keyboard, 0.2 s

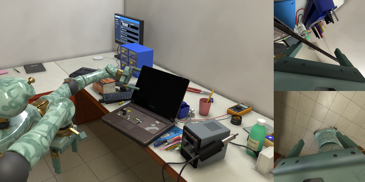R -244 627 724, 0 100 0, -27 0 -96, 110. L 39 595 1409, 93 14 -33, 34 -65 68, 110. Camera 766, 1 43 90, 100 -2 0

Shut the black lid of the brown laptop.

-
